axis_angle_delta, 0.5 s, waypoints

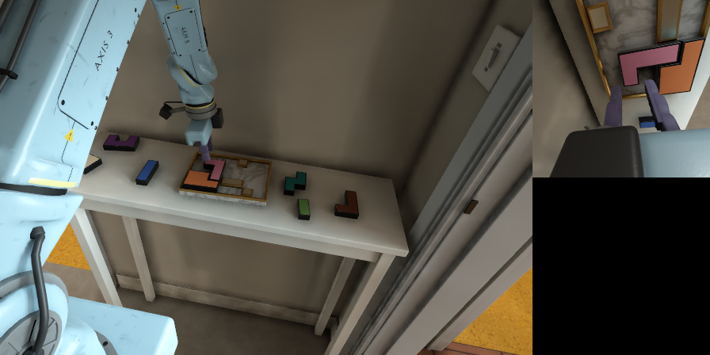R 585 -33 911, 1 -14 -99, -100 -10 0, 30. Camera -17 -231 1351, 77 7 -64, 16 -98 9

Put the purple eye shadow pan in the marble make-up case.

position: 1.9 9.5 1.0; rotation: 0.00 0.00 1.00 39.3; gripper: 3.2
